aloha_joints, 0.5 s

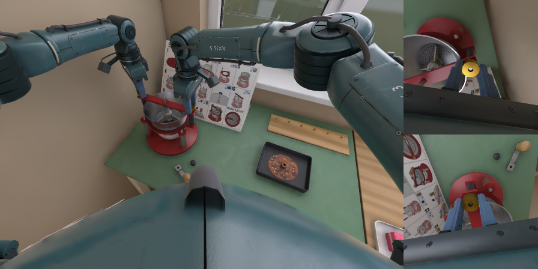R joints 93 -6 -112 52 -73 75 165, 541 44 208, 0 0 -100, -93 36 0, 27. L joints 89 24 -102 50 96 -80 -30, 616 229 208, 0 1 -100, 82 57 1, 29. Torso joints 483. Base. Head 1 53. Camera 104 1 623, 61 1 -79, 1 -100 0
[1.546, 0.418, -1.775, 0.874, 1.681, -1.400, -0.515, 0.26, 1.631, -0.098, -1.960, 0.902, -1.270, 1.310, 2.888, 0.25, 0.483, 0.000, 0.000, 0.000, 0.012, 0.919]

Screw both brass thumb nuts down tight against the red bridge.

[1.545, 0.416, -1.773, 0.875, 1.680, -1.400, -0.513, 0.40, 1.630, -0.100, -1.959, 0.894, -1.270, 1.312, 2.884, 0.34, 0.483, 0.000, 0.000, 0.000, 0.012, 0.917]
